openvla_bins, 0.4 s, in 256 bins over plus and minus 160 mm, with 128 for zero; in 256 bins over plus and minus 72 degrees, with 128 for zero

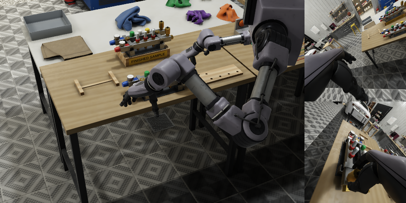R 191 -176 2224, 2 79 62, -100 3 -1, 40, tips 15 20 124, 23 74 126, 5 74 125, -11 40 66, -27 38 59. L -29 20 1407, 1 79 62, 76 40 -52, 96, tips 15 12 123, 26 -105 124, 5 -106 125, -16 -106 122, -40 -102 103. Base. Camera 1335, -1 -79 -61

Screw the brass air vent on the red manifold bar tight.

129 128 129 127 65 78 83 128 132 128 127 123 128 128 124 127 128 128 128 128 128 129 128 128 128 128 128 128 255 128 128 128 128 128 128 128 128 128 128 128 128 128 128 128 128 128 128
